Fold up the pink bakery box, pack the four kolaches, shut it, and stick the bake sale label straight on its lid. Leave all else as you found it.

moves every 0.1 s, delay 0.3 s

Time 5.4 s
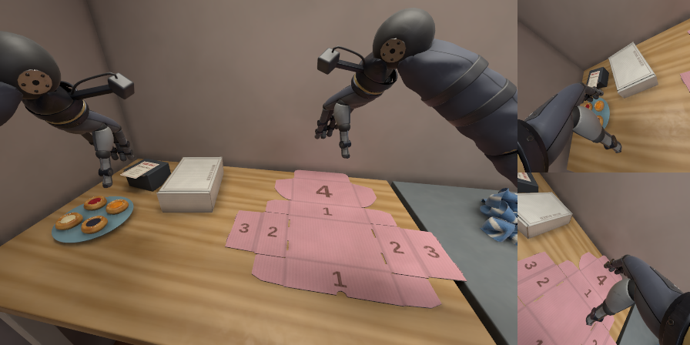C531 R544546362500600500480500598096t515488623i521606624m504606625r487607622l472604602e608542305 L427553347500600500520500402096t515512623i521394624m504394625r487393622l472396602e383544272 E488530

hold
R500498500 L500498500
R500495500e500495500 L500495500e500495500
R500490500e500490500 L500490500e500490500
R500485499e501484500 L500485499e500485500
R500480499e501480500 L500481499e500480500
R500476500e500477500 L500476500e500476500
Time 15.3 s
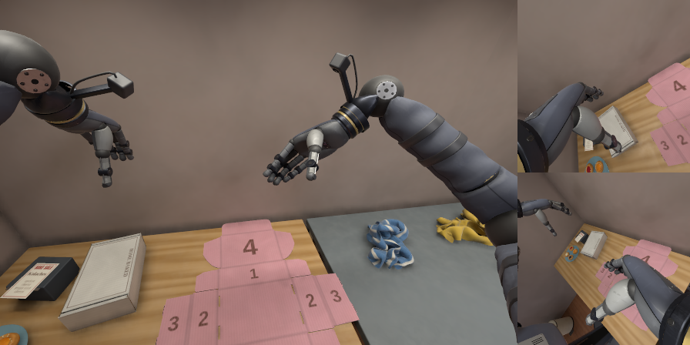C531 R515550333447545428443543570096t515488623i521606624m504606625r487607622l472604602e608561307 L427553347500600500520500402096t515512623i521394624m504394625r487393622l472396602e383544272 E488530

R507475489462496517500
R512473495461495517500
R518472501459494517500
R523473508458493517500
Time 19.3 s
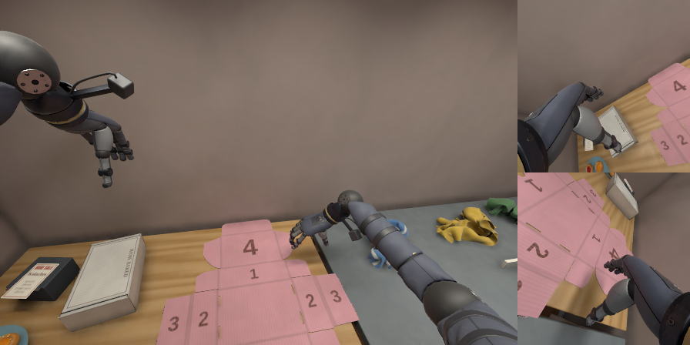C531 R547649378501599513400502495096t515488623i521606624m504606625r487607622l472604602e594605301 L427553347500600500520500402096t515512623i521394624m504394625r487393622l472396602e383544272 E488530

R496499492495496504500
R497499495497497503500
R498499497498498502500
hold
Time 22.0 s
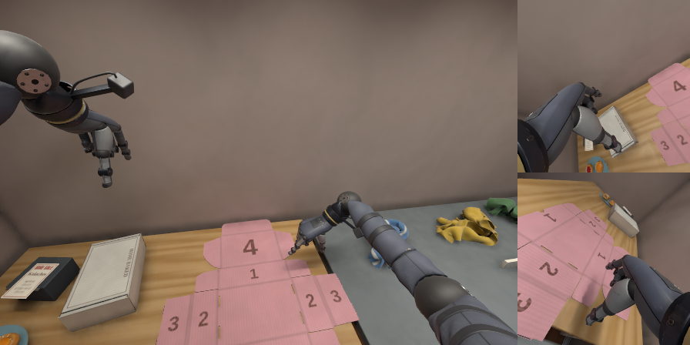C531 R544649371490599499402490484072t515488623i515605624m506544575r490540567l478538562e591604304 L427553347500600500520500402072t515512623i515394624m506456574r490460566l479461560e383544272 E488530

R500504500t500511497i500487491 L505521502501510499500t500490498i500511494
R500505499t500511491i500486486 L506529502501513499500t500491493i500513487
R499506499t501513483i501489484 L507536503501516499500t500488486i501512483
R499506500i500496492 L509540503501518499500t501489484i501509488
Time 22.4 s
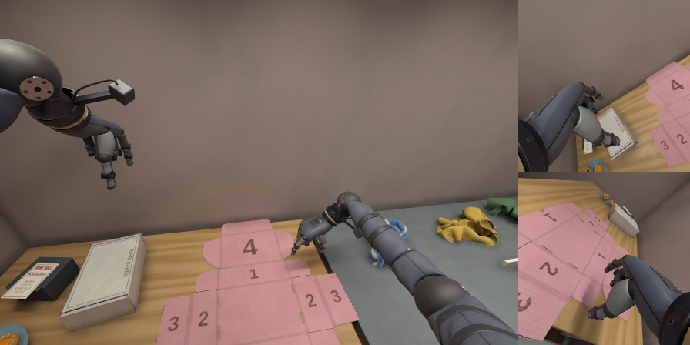C531 R544649371490599499402490484055t515499624i516594625m507544575r490540566l479539560e591604304 L428556347500600500515500401055t515501625i515406625m506456574r490460566l479461560e382546272 E488530

R500507500i500497496 L509541504501518499500t500493490i500503495
R501507500t499504497i500497499 L510540504502518499500t500495495i500502499e494521492
R501507500t499502500i500498499m500500499l500500499 L510540503502518499500t500498499i500502499r500500499l500500499
R500507500t500509498i501492497m500500497r500500497l500500498 L509540503501518499500t500494498i501507498m500500497r500500497l500500497
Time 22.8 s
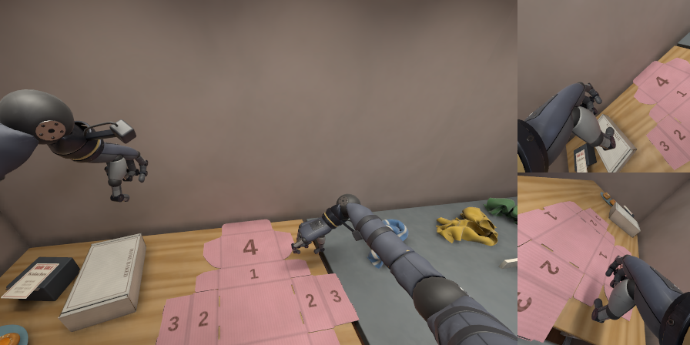C530 R544652371490599499402490484031t517515610i516578609m507544575r490540566l479539560e590605304 L431571348501600501492501400032t516487612i516422609m506456574r490460566l479461560e379556269 E488530

R500507500t500502499i500497499m500500499r500500499l500500499 L509541503501519499500t500499499i500501500m500501500r500500499l500500499
R500507500t501500499i500501500m500500501l500500501 L509541504501519499500m500500501r500500501l500500501
R500507500499500500500t500497500r500500501l500500501 L509541504501518499500
R500507499r500500501 L510540503502518499500
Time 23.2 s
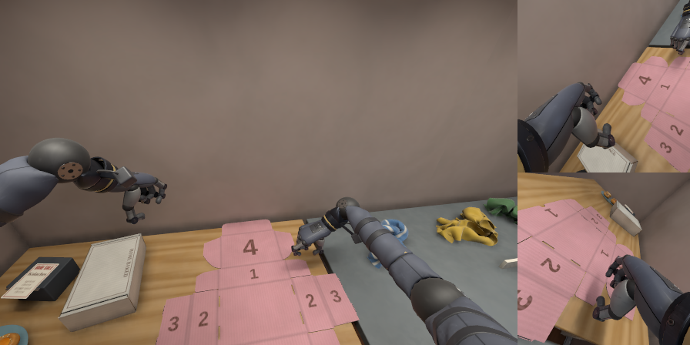C531 R544655371490599499402490484027t516518607i516576608m507544574r490540566l479539560e589606304 L435586350503600502469503405027t516482607i516425607m506456574r490460566l479461560e377565267 E488530

R500506500 L510540503502518499500i500499500
R500507500 L509540504501518499500
R500507500 L509541504501518499500e510517507
R500507500 L509541504501519499500
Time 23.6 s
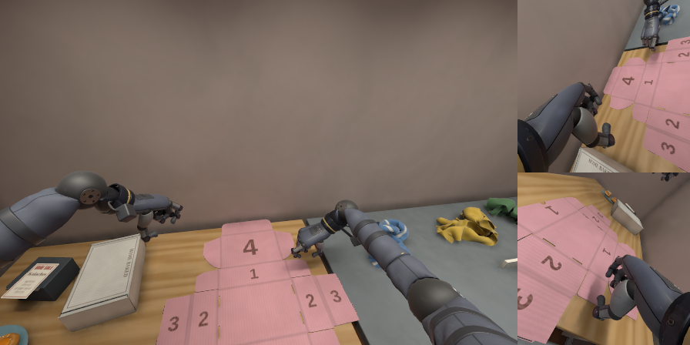C531 R544658371490599498402489485025t516519606i516575607m507544574r490540566l479539560e588606304 L440606352505600503441505419025t516481606i516425607m506456575r490460566l479461560e379575267 E488530

R500507500 L510540503502519499500
R500507499 L510540503502518499500
R500506499 L509541503502518500500
R500506500 L509541504501519500500
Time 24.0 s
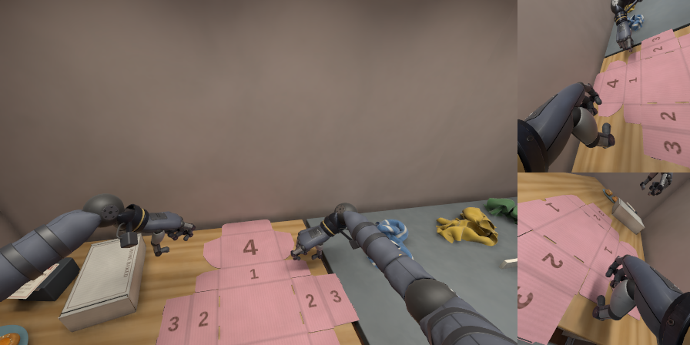C531 R544661371490599498402490484026t516519606i516575607m507544575r490540566l479539560e587607304 L444624353507600502422507438026t516481606i516425607m506456575r490460566l479461560e383583270 E488530

R500507500 L509542504501519500500
R500507500 L509543504501517499500
R500506500 L508545503501515499500
R500505500 L506541502502511500500
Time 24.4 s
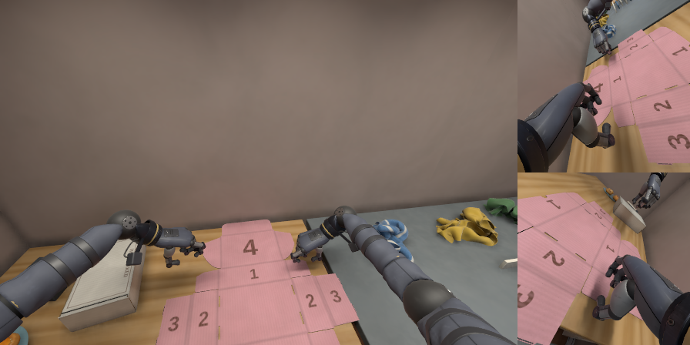C530 R544664371490599498402490484026t516519606i516575607m507544575r490540566l479539560e586608304 L448640355509600502409509459026t516481606i516425607m506456575r490460566l479461560e391592275 E488530

R500504500 L503534500501506500500e518509507
R500503500 L500525500
L499515500
L500507500
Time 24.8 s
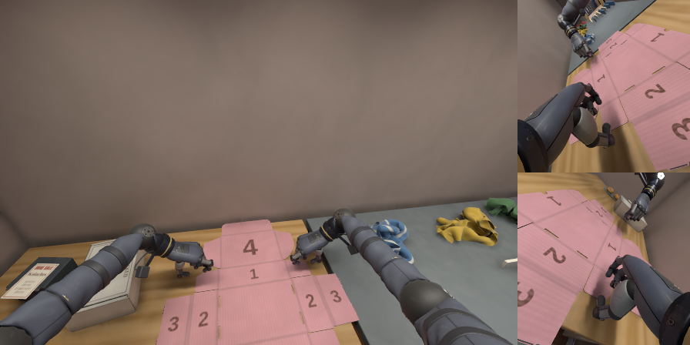C531 R544667371490599498402489485026t516519606i516575607m507544575r490540566l479539560e585608304 L452660356511599501402511483026t516481606i516425607m506456575r490460566l479461560e404600280 E488530

R500500499 L499502500
hold
hold
hold
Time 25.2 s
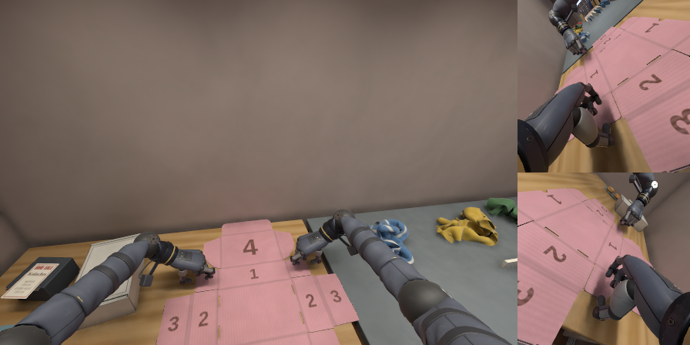C531 R544668371490599498402490484026t516519606i516575607m507544575r490540566l479539560e584608304 L452668356511599501402511485026t516481606i516425607m506456575r490460566l479461560e408602281 E488530

R501504500 L500504500
R501509499500501501500 L500508500
R501513499 L500512500501500500500
R501514499501500501500 L500514500501500499500
R501510499 L500511499
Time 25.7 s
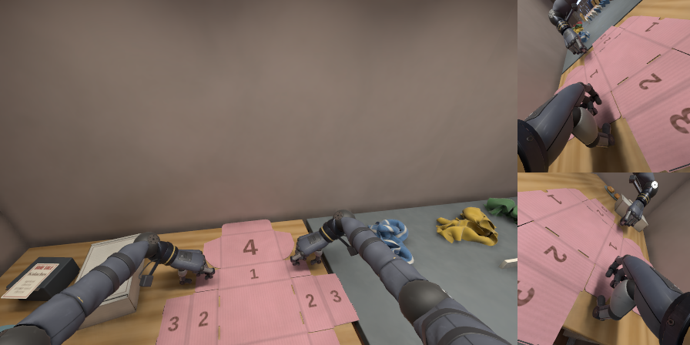C530 R544668371490599498402490484026t516519606i516575607m507544575r490540566l479539560e584609304 L452669356511599501402511485026t516481606i516425607m506456575r490460566l479461560e408602281 E488530

R500506499 L500506499
hold
Rt501499501 L500504500
Lt501501501
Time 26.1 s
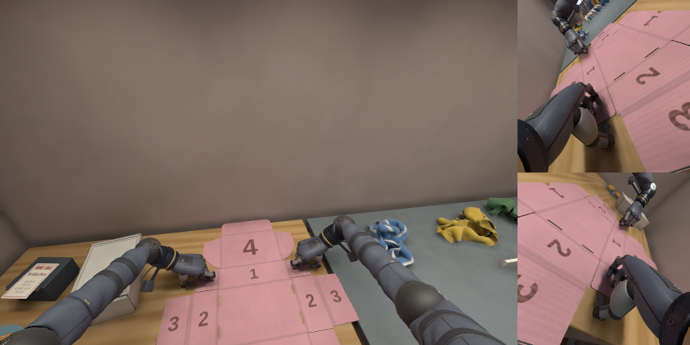C531 R544673371488599499402488485026t516519606i516575607m507544575r490540566l479539560e583610304 L452673356512599502402512485026t516481606i516425607m506456575r490460566l479461560e411604282 E488530

R500503500499500501500 Lt501501501
Lt501501501
hold
Rt501499501
